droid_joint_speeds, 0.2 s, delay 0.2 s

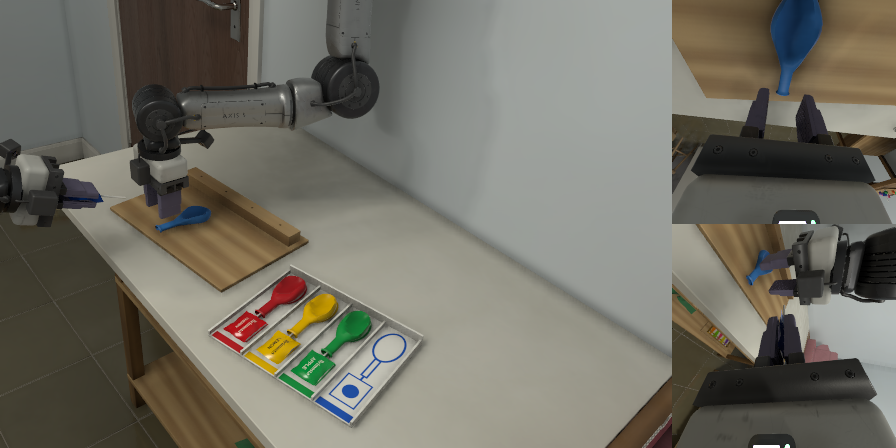R joints -21 66 -70 105 -3 33 90, 17 -229 926, 9 94 -34, 3 34 94, 6. L joints 13 1 -109 95 11 -90 21, 11 -99 863, 0 0 -100, 100 2 0, 36. Torso joints 575. Base. Camera 861 -503 1470, -59 58 -56, 64 76 11

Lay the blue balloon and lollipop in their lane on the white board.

[0.00, 0.00, 0.00, 0.00, 0.00, 0.00, 0.00, 1.00, -0.05, 0.00, -0.01, -0.29, -0.07, 0.27, -0.02, 0.62, 0.000, 0.000, 0.000, 0.00]
